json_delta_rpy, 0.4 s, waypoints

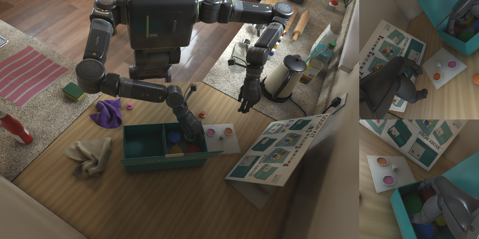R 477 72 85, -6 7 -100, 81 59 0, 63, tips 15 8 125, 24 86 126, 6 86 125, -10 41 66, -21 39 60. L 412 304 163, 0 0 -100, -98 22 0, 39, tips 15 -20 124, 24 -74 125, 6 -74 125, -10 -40 66, -21 -39 60. Base. Camera 926 -199 988, -49 22 -85, 22 97 12

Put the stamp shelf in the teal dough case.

{"right": {"position": {"x": -1.7, "y": -2.7, "z": 48.2}, "thumb": {"thumb_x": 0.1, "thumb_y": 0.1, "thumb_z": 0.0}, "index": {"index_x": 0.0, "index_y": -0.2, "index_z": 0.0}, "middle": {"middle_x": 0.0, "middle_y": -0.2, "middle_z": 0.0}, "little": {"little_x": 0.5, "little_y": 0.1, "little_z": -0.5}}, "left": {"position": {"x": 1.4, "y": -1.5, "z": -1.1}, "rotation": {"roll": 0.0, "pitch": -0.1, "yaw": 0.0}, "thumb": {"thumb_x": 0.2, "thumb_y": 0.3, "thumb_z": -0.1}, "index": {"index_x": 0.5, "index_y": -0.4, "index_z": 0.0}, "middle": {"middle_x": 0.0, "middle_y": -0.1, "middle_z": 0.0}, "ring": {"ring_x": -0.1, "ring_y": -0.2, "ring_z": -0.1}, "little": {"little_x": 0.2, "little_y": 0.0, "little_z": 0.1}}}
